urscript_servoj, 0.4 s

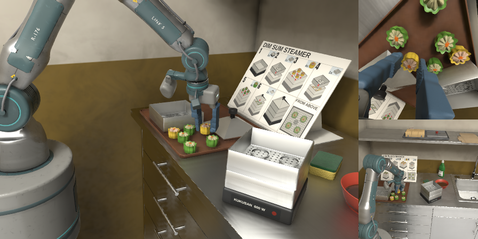R joints 17 24 109 20 40 -70, 563 -108 45, 21 16 -96, -63 78 0, 35. Torso joints 141. Camera 84 -932 446, 41 83 -37, 90 -43 2
servoj([0.2992, 0.4159, 1.9055, 0.3471, 0.6937, -1.2303])
rq_move(155)
set_torso([0.141])

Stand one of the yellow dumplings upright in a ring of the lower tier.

servoj([0.2991, 0.3917, 1.8889, 0.3312, 0.7336, -1.2081])
rq_move(156)
